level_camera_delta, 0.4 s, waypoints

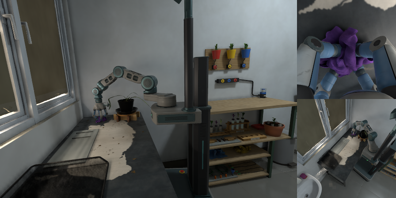R -463 404 1320, 0 100 0, -91 0 -42, 18, tips 0 -16 152, 17 0 153, 0 21 155, -16 0 153. Base. Camera 424, -1 18 98, 100 5 0

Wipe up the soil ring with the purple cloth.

R442504473500501500486t500511494i480500487m500474486r521500487
